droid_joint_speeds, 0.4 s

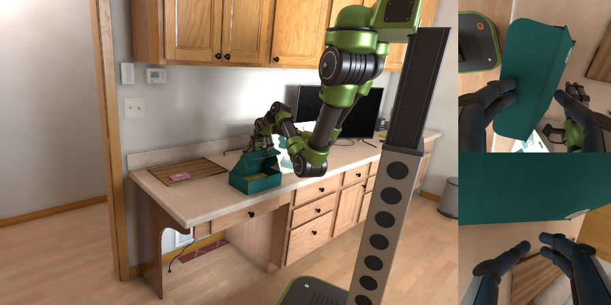R joints 4 15 85 1 -91 -86, 605 -169 857, 21 63 -74, 1 76 65, 12, tips 0 -14 146, 12 15 147, -12 15 147. L joints -44 12 109 -23 -80 -150, 485 -96 974, 11 -4 -99, 98 -17 12, 56, tips 0 37 145, 12 -35 147, -12 -35 147. Torso joints 661. Base. Camera -102 1164 1413, 49 -81 -32, -84 -54 5

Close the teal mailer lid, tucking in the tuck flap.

[-0.02, -0.03, -0.03, 0.00, 0.06, 0.02, 1.00, 0.000, 0.012, 0.000, 0.000, -0.014, 0.000, 0.000, -0.016, 0.000, -0.02, -0.16, -0.13, -0.04, 0.25, 0.14, 0.56, 0.000, 0.000, 0.000, 0.000, 0.000, 0.000, 0.000, 0.000, 0.000, 0.000, 0.000, 0.000, 0.000]
